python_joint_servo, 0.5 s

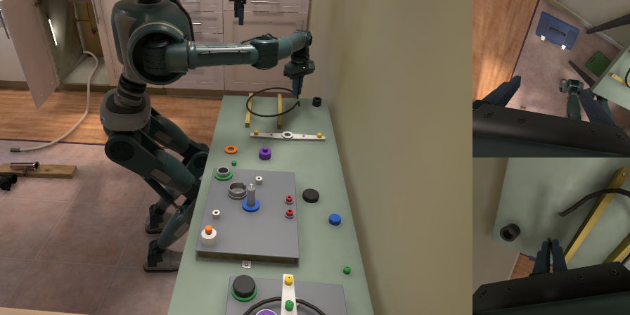R joints 89 4 -100 58 -86 81 -61, 553 -4 73, 1 0 -100, -91 -42 -1, 7. L joints -17 113 25 106 113 -89 25, 387 402 249, 0 0 -100, 0 -100 0, 110. Torso joints 279. Base. Camera 109 -1303 741, 12 80 -59, 99 -15 0
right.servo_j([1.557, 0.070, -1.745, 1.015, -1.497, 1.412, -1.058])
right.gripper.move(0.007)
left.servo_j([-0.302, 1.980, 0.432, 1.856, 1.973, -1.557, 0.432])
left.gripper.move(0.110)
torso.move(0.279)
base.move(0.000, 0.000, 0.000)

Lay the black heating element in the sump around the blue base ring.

right.servo_j([1.504, 0.057, -1.765, 0.985, -1.520, 1.368, -1.069])
right.gripper.move(0.000)
left.servo_j([-0.301, 1.979, 0.431, 1.857, 1.972, -1.557, 0.432])
